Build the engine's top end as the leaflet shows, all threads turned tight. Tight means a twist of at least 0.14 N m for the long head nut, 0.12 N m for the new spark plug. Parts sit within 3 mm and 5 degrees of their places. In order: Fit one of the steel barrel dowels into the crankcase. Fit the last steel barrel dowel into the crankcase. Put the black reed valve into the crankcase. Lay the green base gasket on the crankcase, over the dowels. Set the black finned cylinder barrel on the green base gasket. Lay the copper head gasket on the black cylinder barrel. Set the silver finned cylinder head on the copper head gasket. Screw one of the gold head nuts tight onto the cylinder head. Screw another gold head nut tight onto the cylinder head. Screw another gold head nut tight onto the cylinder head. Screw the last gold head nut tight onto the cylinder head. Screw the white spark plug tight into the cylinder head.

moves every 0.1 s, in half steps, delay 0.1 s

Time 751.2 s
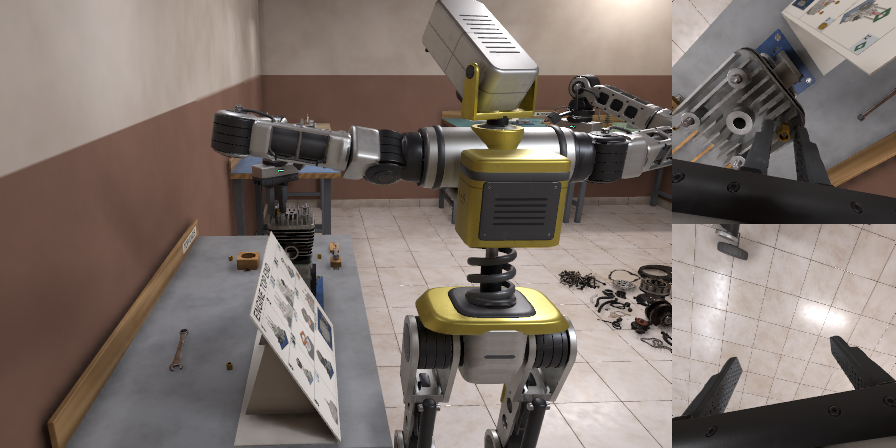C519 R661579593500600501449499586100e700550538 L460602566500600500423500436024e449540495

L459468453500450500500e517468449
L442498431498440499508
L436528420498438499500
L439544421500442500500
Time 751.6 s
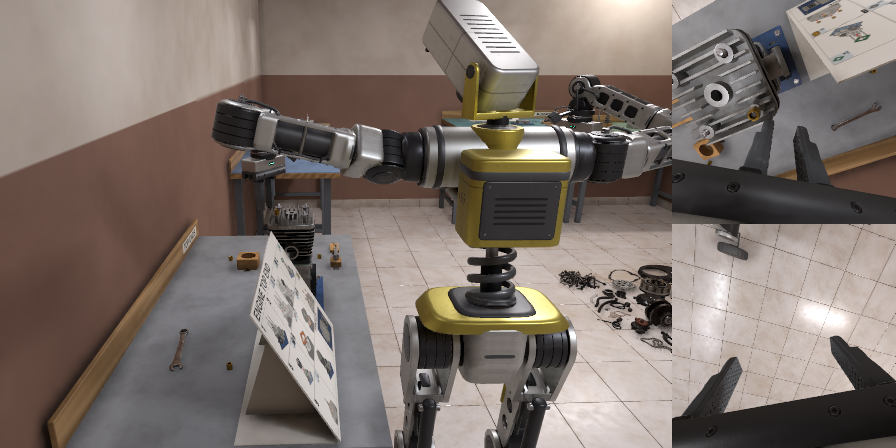C519 R661579593500600501449499586100e700550538 L452597557500600500448500415029e452534486

L448554422500448500500
L454562423500450500500
L459568425500450500500
L466570425500452500500
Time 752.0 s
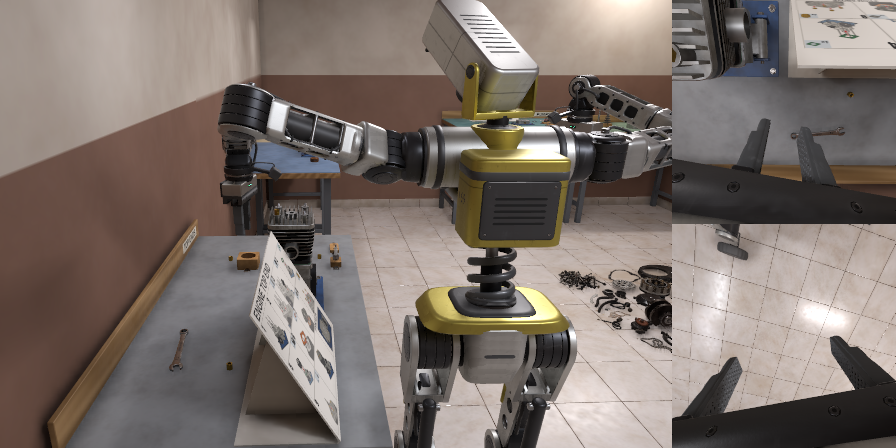C519 R661579593500600501449499586100e700550538 L440608541501600500486500401032e458528476

L474574427500454500500
L478576426499454502500
L485578427499452502500e502510490
L492578425500454500500
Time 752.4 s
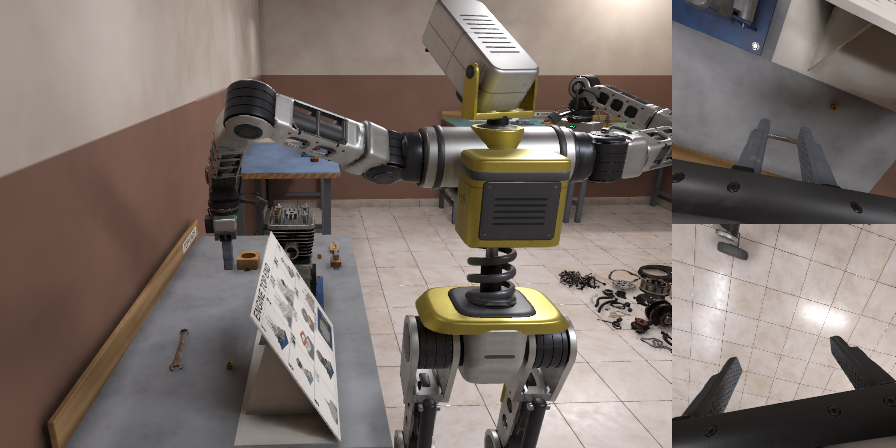C519 R661579593500600501449499586100e700550538 L434624525501600500521500402032e460527473

L499580428500456500500
L505580429499456502500
L511582431497458501500
L514582434498462499500
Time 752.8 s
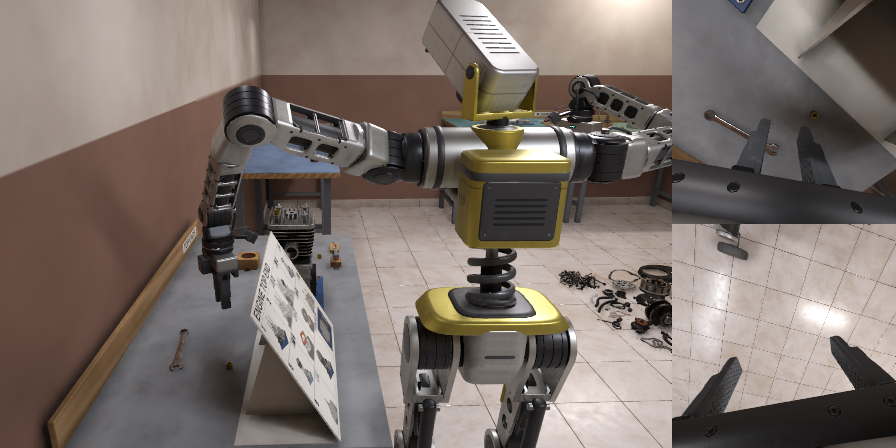C519 R661579593500600501449499586100e700550538 L433641509500600501552500415032e459530472

L513580443500472500500
L511574453500482500500e480542518
L508560469499490502500e482540517
L504544484e486528518
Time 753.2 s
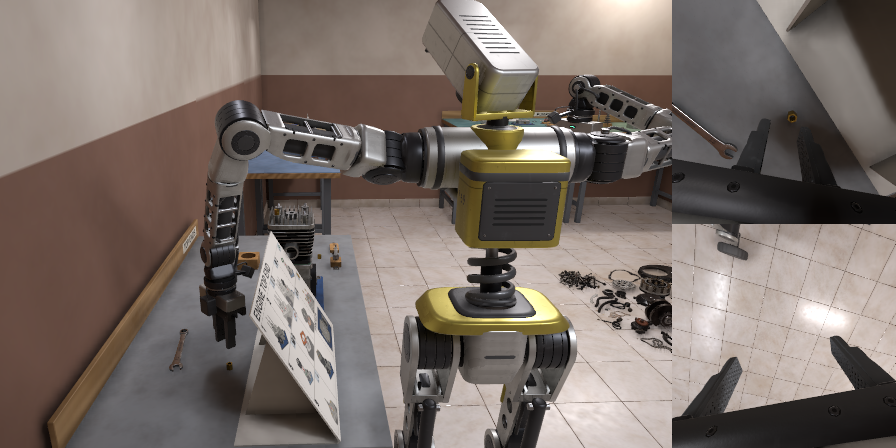C519 R661579593500600501449499586100e700550538 L436659497501600500569500428032e454537476

L502522494e492514514
Le498504506
L500500500
hold
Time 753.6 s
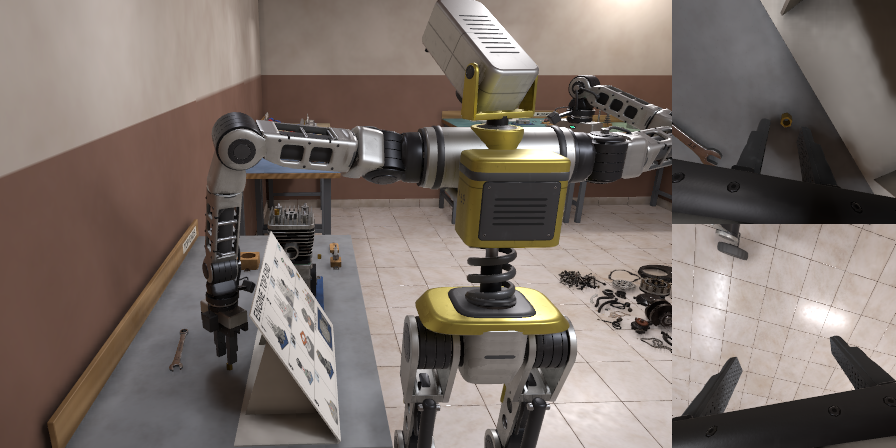C519 R661579593500600501449499586100e700550538 L437664495500600500571500429032e453541479

L500502500
L504514502
L507526503501498498500
L507528503
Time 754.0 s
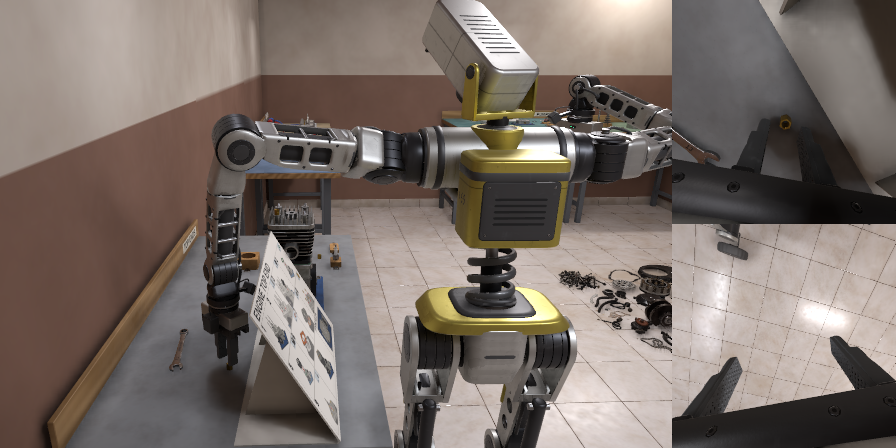C519 R661579593500600501449499586100e700550538 L437666495500600500571500429032e452542480

L502522501500500500500
L500512500e493510517
Le496504509
hold
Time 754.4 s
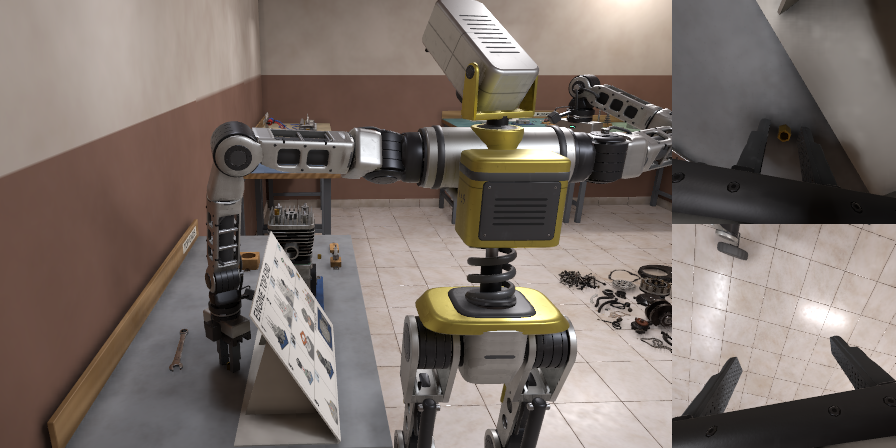C519 R661579593500600501449499586100e700550538 L438670496500600500571500430032e450545483

hold
hold
L500500500500500500468
hold
hold
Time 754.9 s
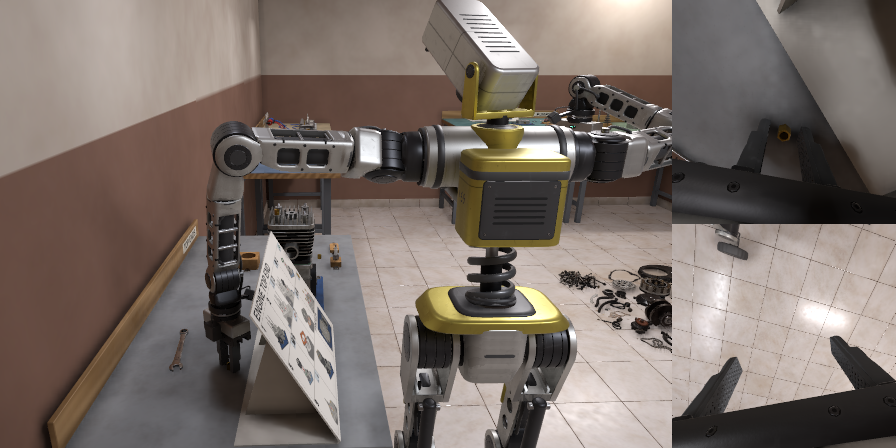C519 R661579593500600501449499586100e700550538 L438670495500600500571500430027e450545484

hold
hold
hold
L500480500500496500500
L500454504500488500500
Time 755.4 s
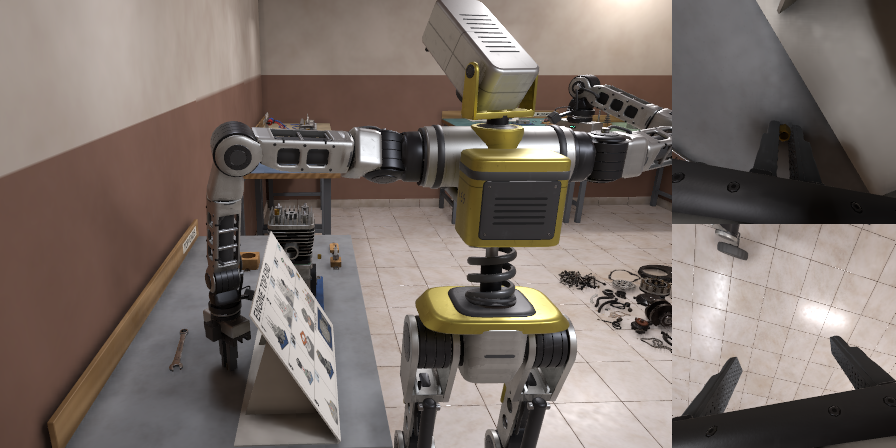C519 R661579593500600501449499586100e700550538 L438670495500600500571500430012e450545484

L498428516498470499500
L495414533497450501500
L494410552497436503500
L495412565495430502500
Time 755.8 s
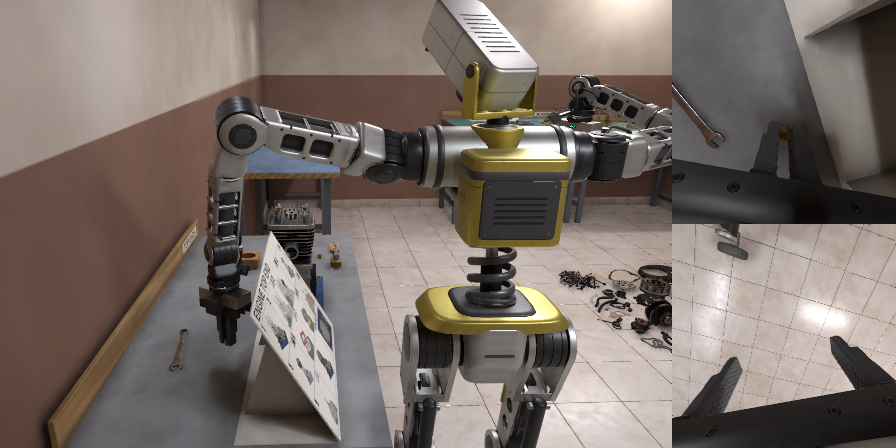C519 R661579593500600501449499586100e700550538 L437654500499600499587500451012e454534480

L498418575496428500500
L502422581496428500500e511472505
L505424582496428498500e508478507
L507424583496430498500e505482513
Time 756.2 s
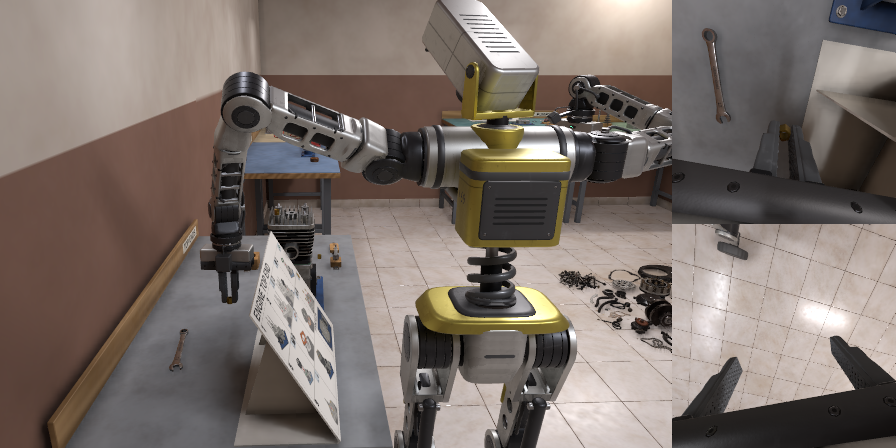C519 R661579593500600501449499586100e700550538 L437637516500600495600500501012e457524481

L511428584496432498500e501486518
L514430586496432498500
L518430587498434499500
L521430586498436499500
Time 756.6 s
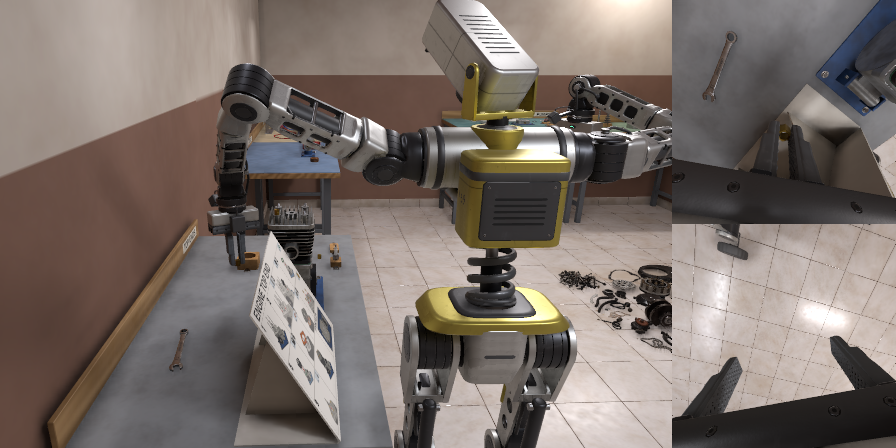C519 R661579593500600501449499586100e700550538 L439621534504600493587500550012e457521485

L525432586501436498500
L527432587501436498500
L532432586500436500500
L536434586500436500500
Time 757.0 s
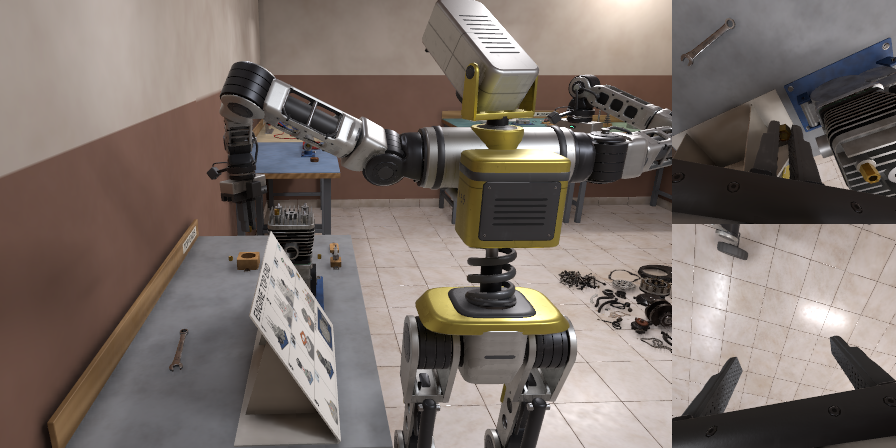C519 R661579593500600501449499586100e700550538 L444606552508600495555500583012e456520491

L541436584500436500500
L546438584502434501500
L553444582501432503500
L561450579500430504500
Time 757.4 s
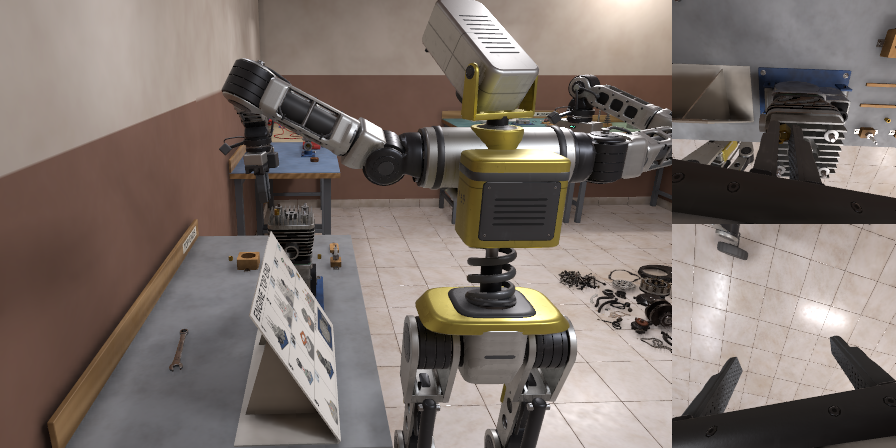C519 R661579593500600501449499586100e700550538 L454593570508600499511500599012e456518500

L574466572499426508500
L583486562499426508500
L579522539500440506500
L564550518500460504500
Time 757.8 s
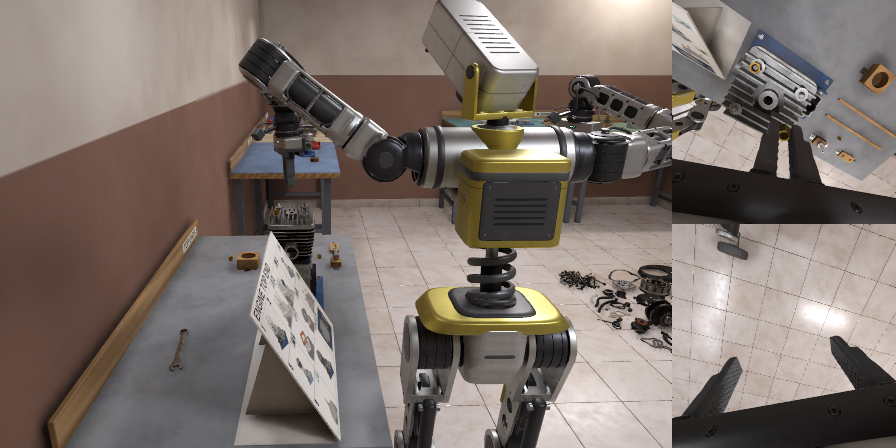C519 R661579593500600501449499586100e700550538 L469588584502600500460501592012e462509514

L539554505501480503500e512498535
L517544501500492500500e500508522
L507524499e496506509
L501508498
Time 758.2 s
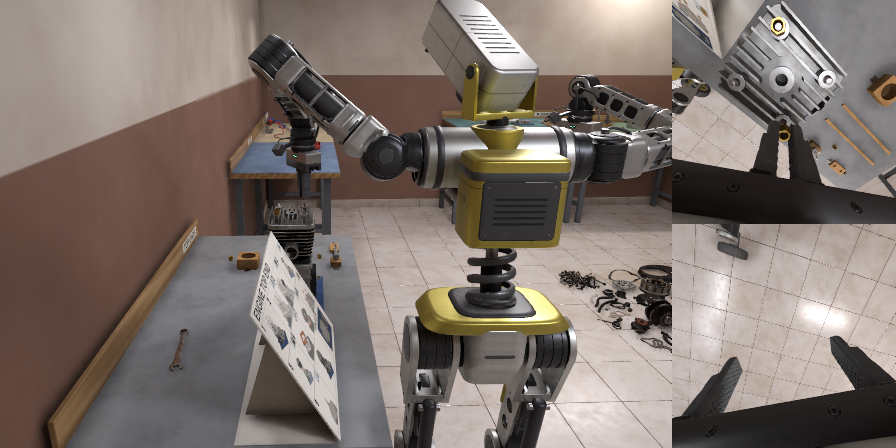C519 R661579593500600501449499586100e700550538 L477598585501600500447501585012e466507523

L500500500
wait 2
L500504500501500503500
L500506500
L500508500
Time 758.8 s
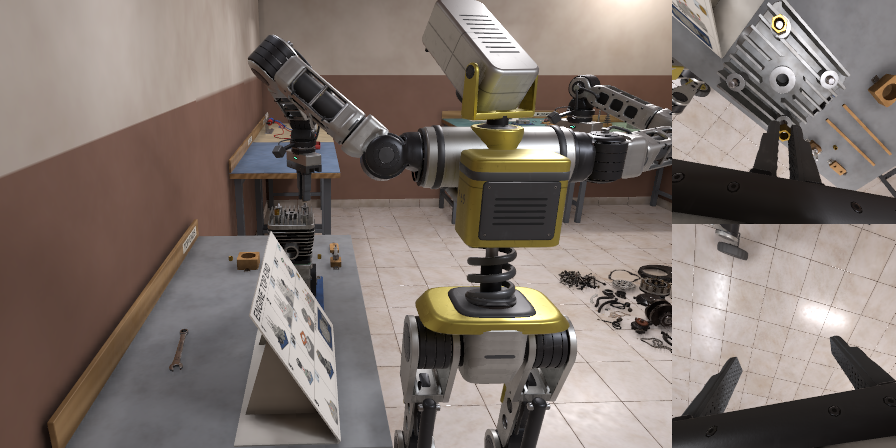C519 R661579593500600501449499586100e700550538 L477599585500600500447500585012e465507523

L500508500500498500500
L500508500
L500508500
L500510500
